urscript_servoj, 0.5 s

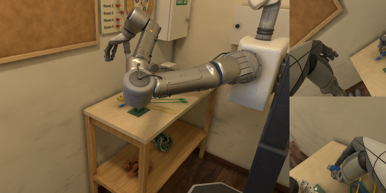R joints 48 13 -39 75 59 -52 34, 715 109 903, -27 61 -74, 92 40 0, 2, tips 17 38 134, 17 64 135, 7 48 69, -11 45 61. L joints 51 68 -22 128 66 -98 57, 597 315 1191, 0 0 -100, -100 0 0, 104, tips 9 10 133, 25 -112 135, 6 -113 135, -11 -113 131. Torso joints 761. Base. Camera -98 1106 1511, 51 -74 -43, -81 -58 5
servoj([0.8431, 0.2290, -0.6797, 1.3152, 1.0330, -0.9044, 0.5976]) # right
rq_move(251) # right
set_thumb([0.017, 0.038, 0.134]) # right
set_index([0.017, 0.064, 0.135]) # right
set_middle([0.007, 0.048, 0.069]) # right
set_ring([-0.011, 0.045, 0.061]) # right
servoj([0.8917, 1.1942, -0.3843, 2.2320, 1.1486, -1.7166, 0.9981]) # left
rq_move(0) # left
set_thumb([0.009, 0.010, 0.133]) # left
set_index([0.025, -0.112, 0.135]) # left
set_middle([0.006, -0.113, 0.135]) # left
set_ring([-0.011, -0.113, 0.131]) # left
set_torso([0.761])
set_base([0.000, 0.000, 0.0000])

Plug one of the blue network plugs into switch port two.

servoj([0.6797, 0.2506, -0.6174, 1.6136, 0.5311, -1.0230, 1.1152]) # right
rq_move(255) # right
set_thumb([0.022, 0.075, 0.115]) # right
set_index([0.025, 0.028, 0.115]) # right
set_middle([0.007, 0.049, 0.067]) # right
set_ring([-0.011, 0.047, 0.060]) # right
servoj([0.8910, 1.1945, -0.3847, 2.2310, 1.1474, -1.7159, 0.9969]) # left
set_base([0.000, 0.000, 0.0004])
